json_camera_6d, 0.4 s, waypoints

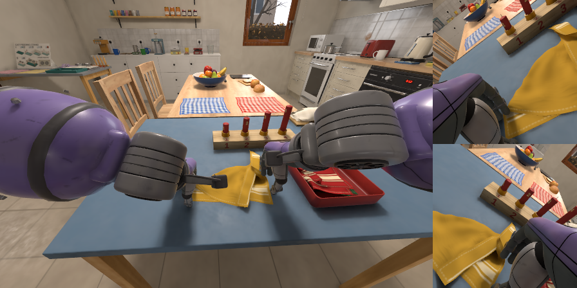R 130 87 361, 0 82 58, -5 -58 81, 40, tips 15 19 124, 21 74 125, 4 74 125, -12 75 122. L -67 125 382, 0 81 58, 6 58 -81, 38, tips 15 -20 125, 21 -73 125, 4 -73 126, -13 -74 121. Base. Camera 336, 0 -82 -57
{"right": {"position": [0.130, 0.087, 0.361], "rotation": [-0.999, 0.029, -0.041, -0.050, -0.578, 0.814], "gripper": 0.040, "thumb": [0.015, 0.019, 0.124], "index": [0.021, 0.074, 0.125], "middle": [0.004, 0.074, 0.125], "ring": [-0.012, 0.075, 0.122]}, "left": {"position": [-0.067, 0.125, 0.382], "rotation": [0.998, -0.034, 0.046, 0.057, 0.580, -0.812], "gripper": 0.038, "thumb": [0.015, -0.020, 0.125], "index": [0.021, -0.073, 0.125], "middle": [0.004, -0.073, 0.126], "ring": [-0.013, -0.074, 0.121]}, "base": [0.000, 0.000, 0.000]}

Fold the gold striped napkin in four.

{"right": {"position": [0.128, 0.099, 0.373], "rotation": [-0.999, 0.028, -0.041, -0.050, -0.578, 0.814], "gripper": 0.040, "thumb": [0.015, 0.019, 0.124], "index": [0.021, 0.074, 0.125], "middle": [0.004, 0.074, 0.125], "ring": [-0.012, 0.075, 0.122]}, "left": {"position": [-0.067, 0.126, 0.384], "rotation": [0.998, -0.033, 0.048, 0.058, 0.585, -0.809], "gripper": 0.035, "thumb": [0.015, -0.023, 0.124], "index": [0.021, -0.073, 0.125], "middle": [0.004, -0.073, 0.126], "ring": [-0.012, -0.074, 0.121]}, "base": [0.000, 0.000, 0.000]}
